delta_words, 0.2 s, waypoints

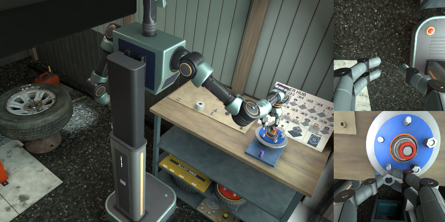R 629 992 1165, 0 100 0, 86 0 -50, 10, tips 0 -17 145, 12 11 147, -12 9 146. L -283 1369 1472, -11 99 6, 73 12 -67, 30, tips 0 24 145, 12 -23 147, -12 -23 147. Base. Camera 2028, 4 62 79, 100 -6 0

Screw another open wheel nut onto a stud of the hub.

R right 0 ccw 1 close 10t500508498i500492497m500495498 L right 0 open 1t500500500i500500500m500500500 B500500500
